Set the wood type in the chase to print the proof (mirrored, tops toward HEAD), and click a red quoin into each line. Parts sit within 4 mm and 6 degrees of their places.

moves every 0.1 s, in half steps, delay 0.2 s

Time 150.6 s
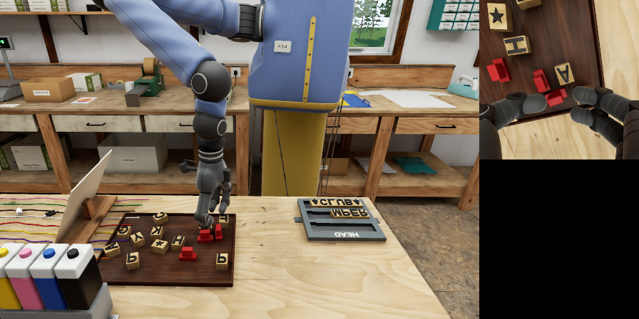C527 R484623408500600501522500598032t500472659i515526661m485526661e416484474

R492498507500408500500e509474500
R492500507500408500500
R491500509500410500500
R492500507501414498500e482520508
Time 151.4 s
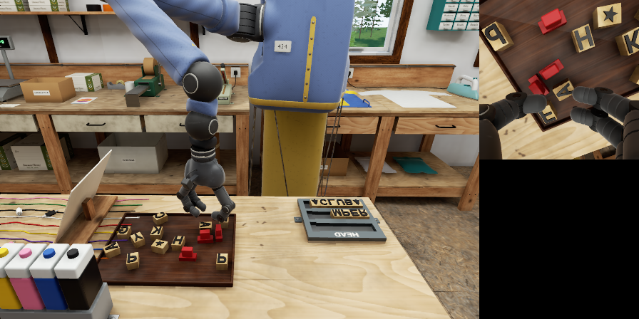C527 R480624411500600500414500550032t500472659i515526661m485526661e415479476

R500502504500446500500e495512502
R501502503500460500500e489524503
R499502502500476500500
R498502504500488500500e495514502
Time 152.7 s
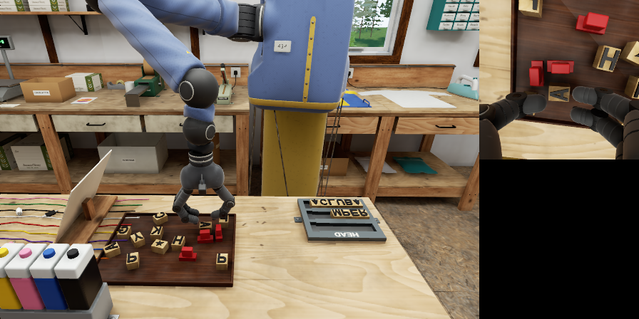C527 R478629412500600500400500493032t500472659i515526661m485526661e411486478

R502514501
R502508501
R502504501
hold
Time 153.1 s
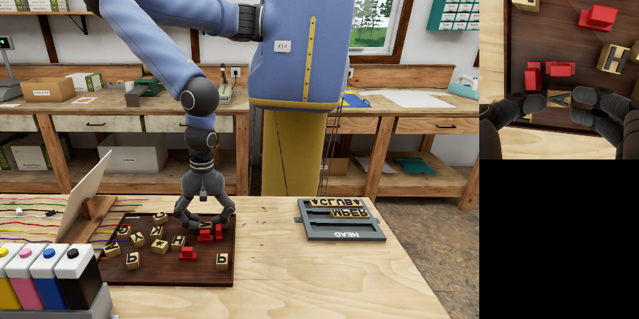C527 R478633412500600500400500493032t500472659i515526661m485526661e412489477

hold
Rt500506500i500495500m500495500
Ri500494500
Rt500505500m500494500
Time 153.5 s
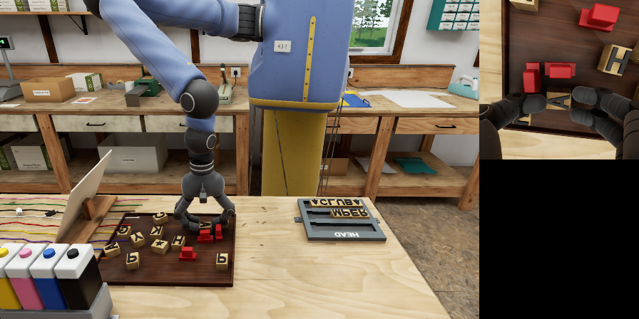C527 R478634412500600500400500493032t500472659i515526661m485526661e412489477

Rt500500499i500499499m500499499
Rt500503497i500498498m500498498
hold
Rt500504498i500497499m500497499
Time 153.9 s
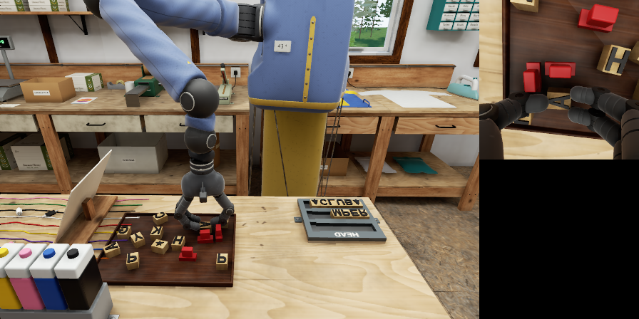C527 R478634412500600500400500493026t500475659i515523661m485523661e412489477

R504492502t500505498i500496499
R504486502
R502476501m500496498
R502468501t500506497i500495498m500495498
R502462501
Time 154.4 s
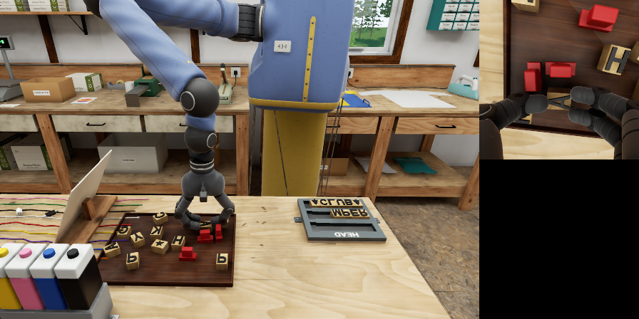C527 R478633412500600500400500493026t500475659i515524661m485524660e412489477

R502462501
R504474502
hold
hold
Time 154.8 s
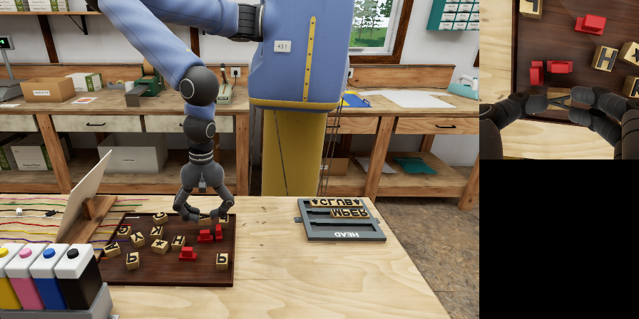C527 R478626412500600500400500493026t500475659i515524661m485524660e411485479

hold
R508488502500508500500
R519476503500518500500
R541468508500530500500
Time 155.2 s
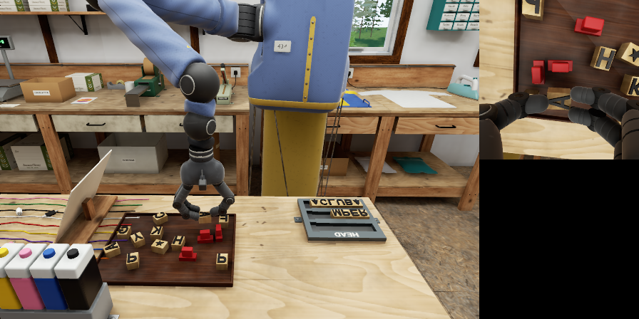C527 R478625412500600500400500493026t500475659i515524661m485524660e411484479

R564468512500540500500e524496481
R590470514500550500500
R612472515499556502500
R624480519497562501500
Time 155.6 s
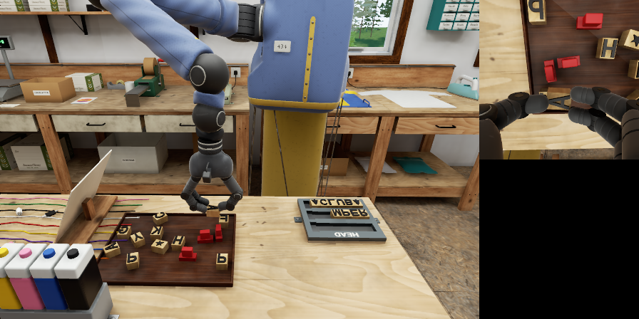C527 R486620414500600500401500514026t500475659i515524661m485524660e413483477

R626486520496564498500e560520453
R625492522495566497500e561522454
R626496523495568497500e567528452
R626502520495568497500e571532452
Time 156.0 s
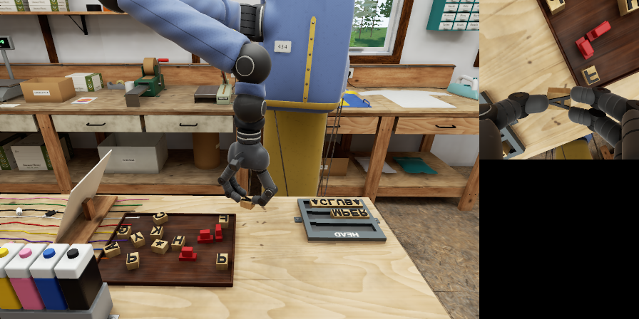C527 R510616417500600498417501555026t500475659i515524661m485524660e425485467

R626508520493566496500e578538451
R621514520493562496500e579542454
R617518520494558494500e584538459
R601522518494552494500e573540466
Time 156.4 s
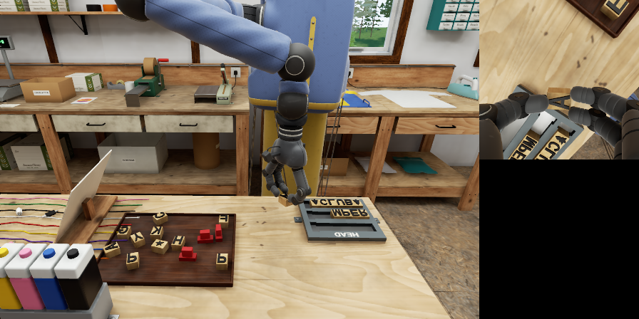C527 R537616421500600494454506588026t500475659i515524661m485524660e442491457

R586524517496546495500e563544472
R562524511497532496500e544538481
R545528509497520496500e532532488
R527522505
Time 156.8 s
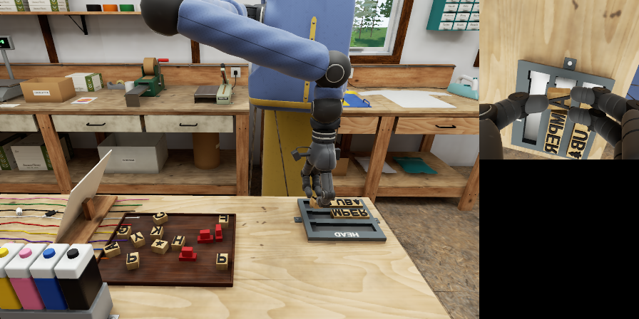C527 R559621425501600490492510599026t500475659i515523661m485524660e459499449

R512514504500502500500
R504506502
hold
hold
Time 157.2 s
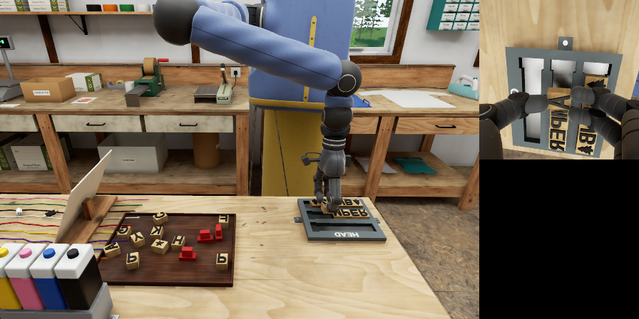C527 R566626426501599489501511599026t500475659i515524661m485524660e465503447

hold
R502500501
R504504502
R504508502
R504510500
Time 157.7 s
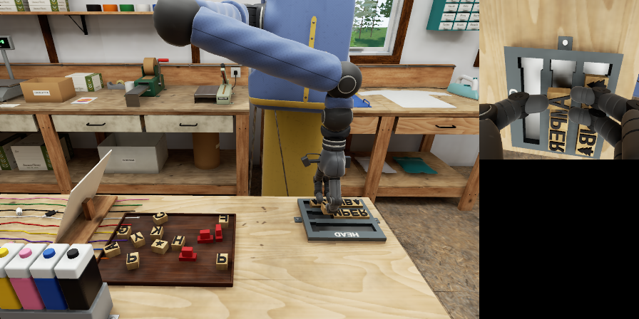C527 R566627426501599489501511599026t500475659i515524661m485524660e465504447

R504510500
R504508502
R503504504
R503502504
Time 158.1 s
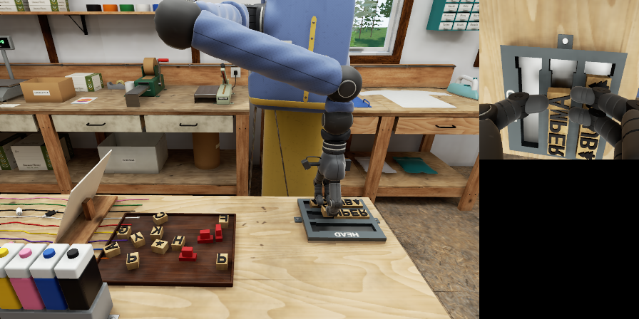C527 R566629426501599490501510599026t500475659i515524661m485524660e465505446

R502500505
R502500505
R502502501506500501500
R503504499513500500500
